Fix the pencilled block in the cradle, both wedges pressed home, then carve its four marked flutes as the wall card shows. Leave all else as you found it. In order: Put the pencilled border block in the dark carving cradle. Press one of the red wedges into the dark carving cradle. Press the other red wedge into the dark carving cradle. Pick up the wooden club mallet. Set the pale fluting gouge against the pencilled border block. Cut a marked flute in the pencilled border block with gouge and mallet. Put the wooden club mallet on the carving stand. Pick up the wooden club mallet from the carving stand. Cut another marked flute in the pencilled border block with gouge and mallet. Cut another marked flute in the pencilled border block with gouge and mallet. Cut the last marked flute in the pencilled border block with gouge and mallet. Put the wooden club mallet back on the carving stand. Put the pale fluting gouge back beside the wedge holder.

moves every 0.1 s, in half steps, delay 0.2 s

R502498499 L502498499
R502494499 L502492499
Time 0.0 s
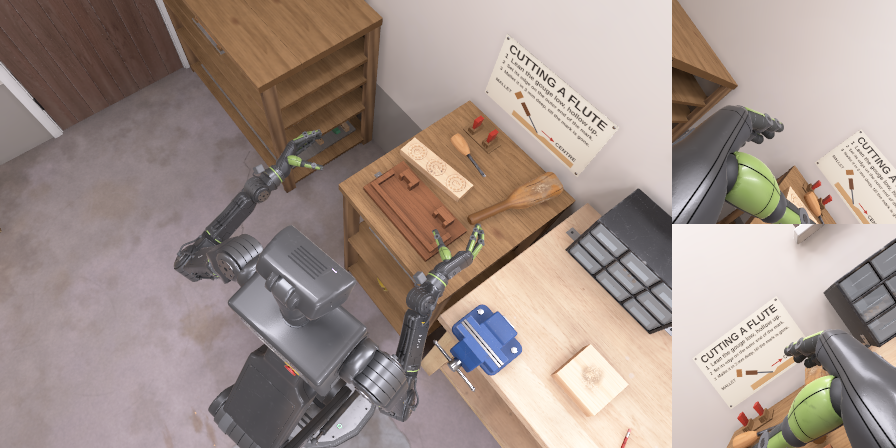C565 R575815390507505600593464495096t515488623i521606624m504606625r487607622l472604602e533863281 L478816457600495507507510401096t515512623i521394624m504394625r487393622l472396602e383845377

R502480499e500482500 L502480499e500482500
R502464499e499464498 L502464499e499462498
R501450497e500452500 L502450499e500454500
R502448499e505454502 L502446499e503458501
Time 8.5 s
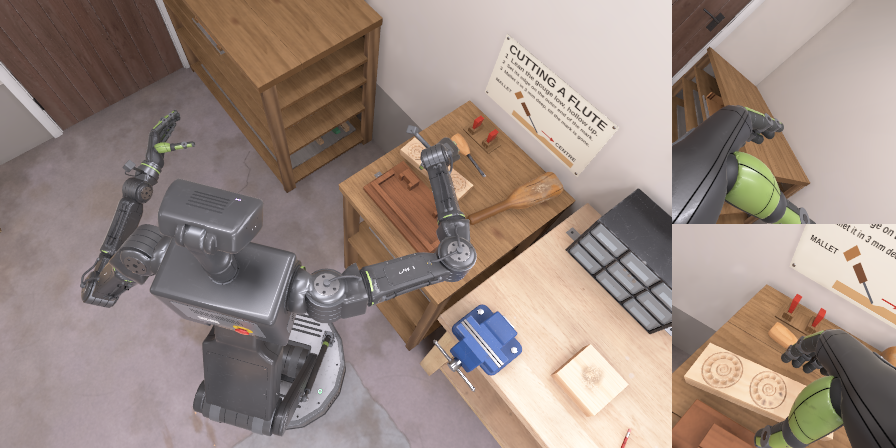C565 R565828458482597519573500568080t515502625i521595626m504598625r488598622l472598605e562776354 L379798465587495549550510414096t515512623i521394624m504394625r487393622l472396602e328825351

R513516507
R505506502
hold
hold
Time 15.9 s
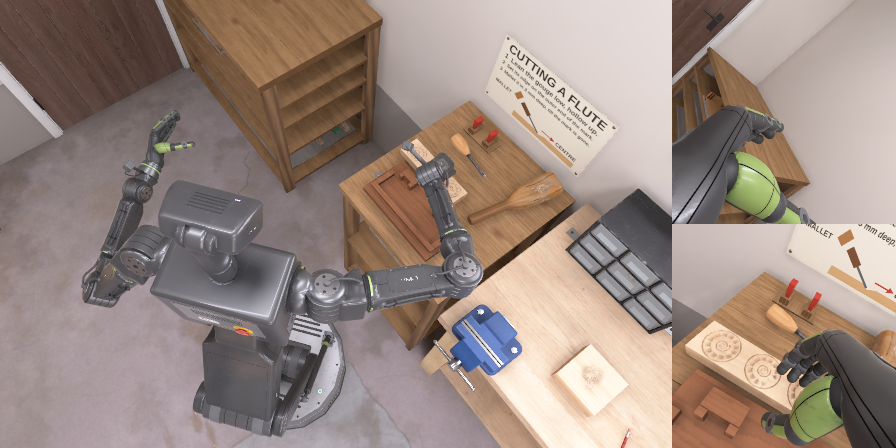C565 R561830447482597519573500568054t515512625i521582626m504580626r487583622l472586610e565776344 L379798465587495549550510414096t515512623i521394624m504394625r487393622l472396602e328826351

R506506520502504499500
R507506521502504499500
R507508521500506500500
R509508520500506500500
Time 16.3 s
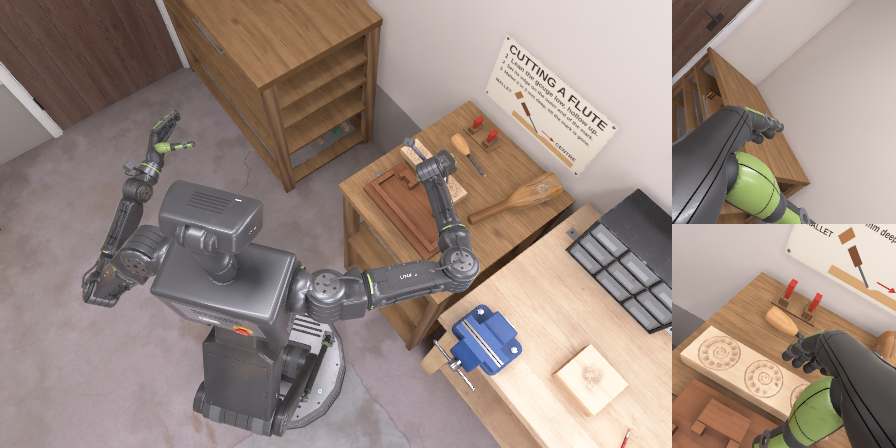C565 R563832451483597520575500566087t515496624i521598625m504598625r487598622l472599605e564777348 L379798465587495549550510414096t515512623i521394624m504394625r487393622l472396602e328826351

R509508520500504500500
R509508520500504500500
R508508519500504500500
R506508520502504499500
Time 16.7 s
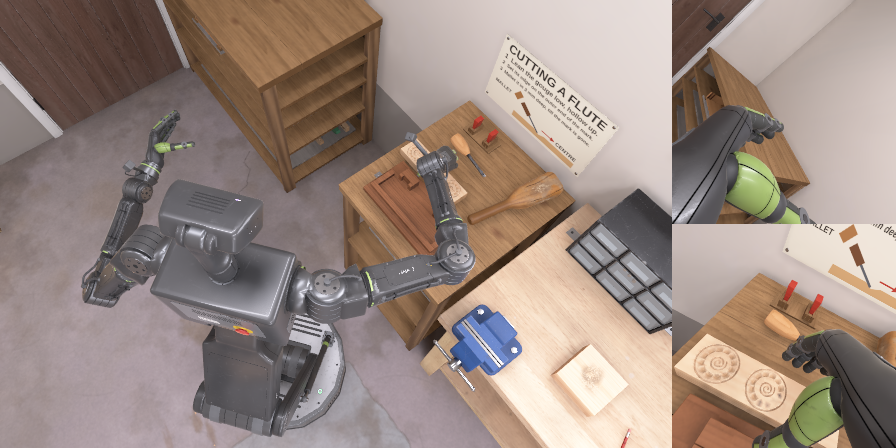C565 R565834456483597520577500564088t515496624i521598625m504598625r487598622l472599605e562778353 L379798465587495549550510414096t515512623i521394624m504394625r487393622l472396602e328826351

R508508519502504499500
R506508515500504500500
R506508511
R504510507
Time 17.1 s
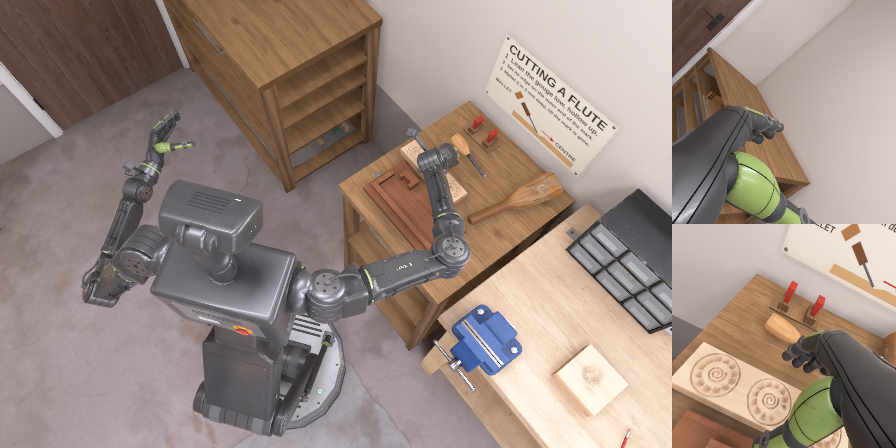C565 R566837461484597521579500561088t515496624i521598625m504598625r487598622l472599605e560780357 L379798465587495549550510414096t515512623i521394624m504394625r487393622l472396602e328826351

R505510502
R503510501
R503510501
R503510501
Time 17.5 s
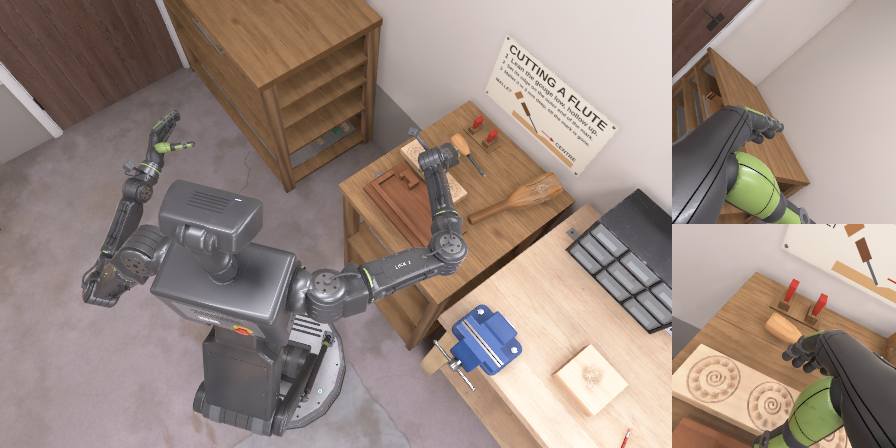C565 R568839462484597520579500561088t515496624i521598625m504598625r487598622l472599605e559781360 L379798465587495549550510414096t515512623i521394624m504394625r487393622l472396602e328826351

R503510501
R502508499
R502506499
R502504499
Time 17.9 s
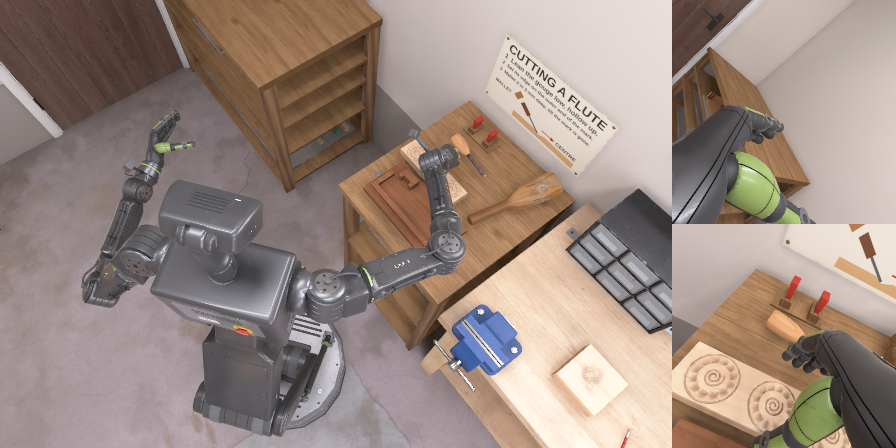C565 R568842463484597520579500561088t515496624i521598625m504598625r487598622l472599605e558782361 L379798465587495549550510414096t515512623i521394624m504394625r487393622l472396602e328826351

hold
hold
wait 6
R500508500
R503518501
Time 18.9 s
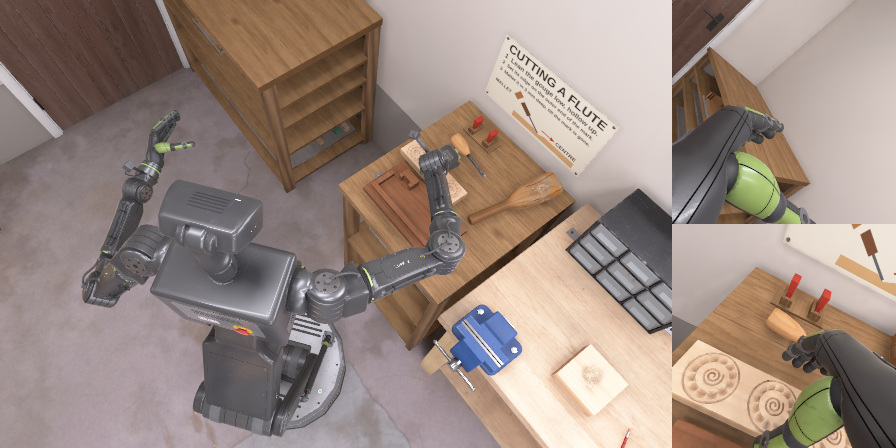C565 R568843463484597521579500561088t515496624i521598625m504598625r487598622l472599605e558783361 L379798465587495549550510414096t515512623i521394624m504394625r487393622l472396602e328826351

R503530501
R503534501499502498500e492508511
R503528501
R504518503
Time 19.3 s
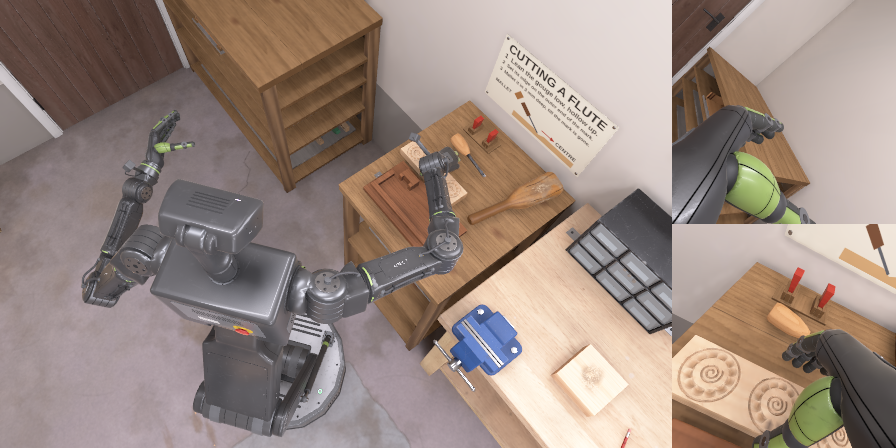C565 R569848463484597520580500561088t515496624i521598625m504598625r487598622l472599605e557785362 L379798465587495549550510414096t515512623i521394624m504394625r487393622l472396602e328826351

R504512503
R507506505
R512504505
R512506505
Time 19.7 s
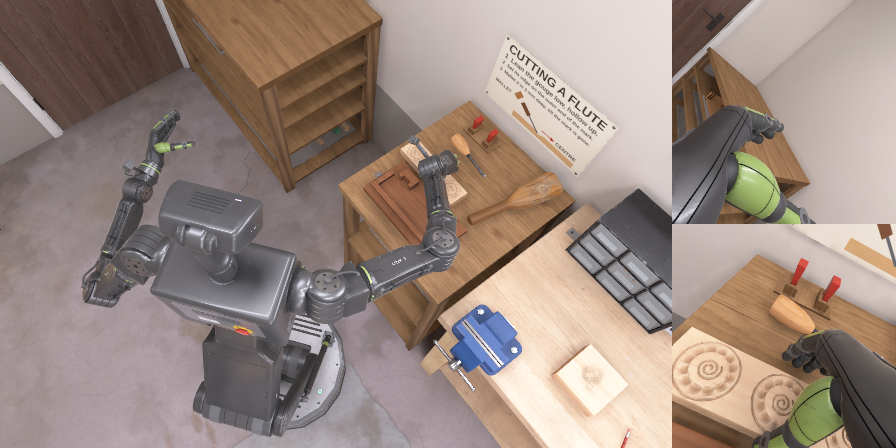C565 R570852464485597520580500560089t515495624i521598625m504598625r487598622l472599605e556786364 L379798465587495549550510414096t515512623i521394624m504394625r487393622l472396602e328826351

R506508503
R499508498t500503501
R494506494t500503501
R494504494t500503501
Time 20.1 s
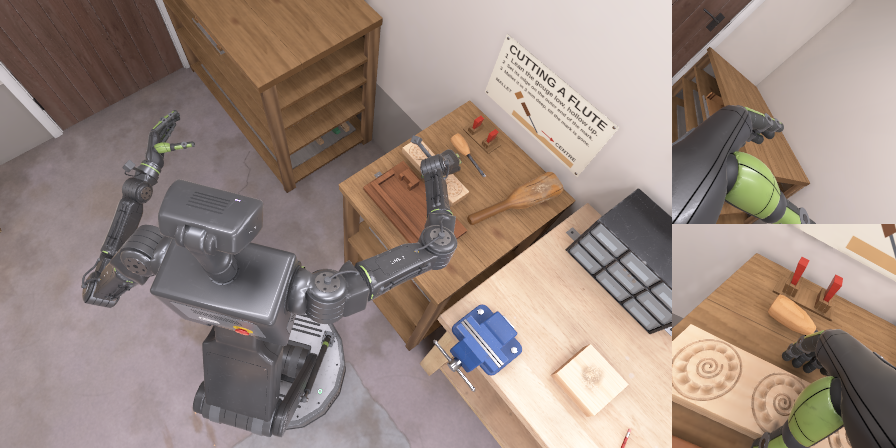C565 R572854465485597520580500560090t515494624i521598625m504598625r487598622l472599605e554787366 L379798465587495549550510414096t515512623i521394624m504394625r487393622l472396602e328826351

R495500496t500501500
hold
Rt500499499
R499498498
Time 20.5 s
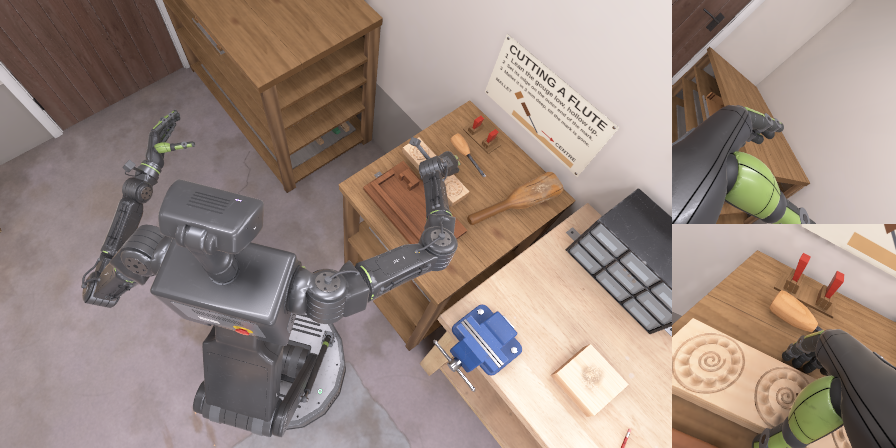C565 R571855465485597520580500560087t515496625i521598625m504598625r487598622l472599605e555788365 L379798465587495549550510414096t515512623i521394624m504394625r487393622l472396602e328826351

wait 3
R499498498
hold
hold
Rt500507500i500495500m500495500r500495500l500496502
hold
Rt499507500i500495500m500495500r500495500l500496502
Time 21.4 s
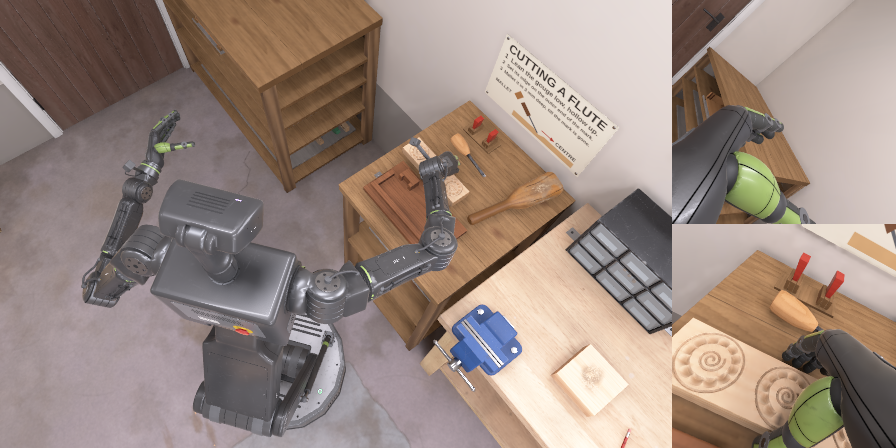C565 R571856465485597520580500560087t516496624i521598625m504598625r487598622l472598605e555788365 L379798465587495549550510414096t515512623i521394624m504394625r487393622l472396602e328826351

R499498498t499501500i500495500m500495500r500495500l500496502
Ri500495500m500495500r500495500l500496502
Ri500495500m500495500r500495500l500496501
Ri500495500m500495500r500495500l500495501
